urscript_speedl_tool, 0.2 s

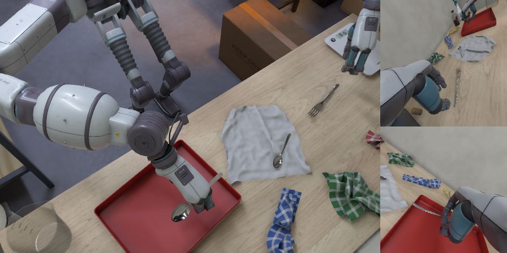R 14 867 274, 7 99 -8, 65 -11 -75, 0, tips 24 49 132, 28 67 135, 9 55 85. L 504 813 712, 1 100 -1, 16 1 99, 34, tips 21 -31 153, 29 -85 155, 6 -85 155. Base. Camera 1790, 0 87 50, 100 0 0

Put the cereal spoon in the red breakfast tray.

speedl(in_tool([-0.129, -0.007, 0.024, 0.01, -0.02, 0.17]), a=5) # right
rq_move(255) # right
set_thumb([0.000, 0.000, 0.000]) # right
set_index([0.000, 0.000, 0.000]) # right
set_middle([0.000, 0.000, 0.000]) # right
speedl(in_tool([0.000, 0.000, 0.000, 0.00, 0.00, 0.00]), a=5) # left
rq_move(183) # left
set_thumb([0.000, 0.000, 0.000]) # left
set_index([0.000, 0.000, 0.000]) # left
set_middle([0.000, 0.000, 0.000]) # left
set_base([0.000, 0.000, 0.00])
